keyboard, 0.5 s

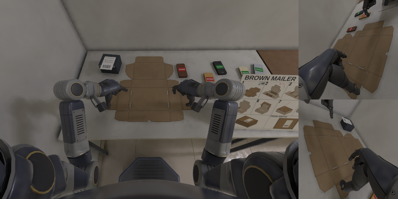R 151 529 320, -6 100 6, -64 -8 76, 45, tips 15 6 121, 16 88 122, 6 43 74, -10 40 66, -21 39 60. L -150 529 321, 6 100 6, -64 8 -76, 72, tips 15 12 123, 15 -106 124, 6 -44 75, -10 -40 66, -21 -39 60. Base. Head 0 59. Camera 682, 0 86 51, 100 0 0

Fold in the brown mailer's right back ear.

R> d14 f37 w90 i2 q5 l3 x14 thumb 1 6 -8 index 0 -9 -12 middle -1 0 -1 ring 0 0 -1 little 0 1 -1 L> d67 f21 w57 k1 e13 j2 x30 thumb 0 -13 2 index 0 14 2 ring 0 0 -1 little 0 -1 0
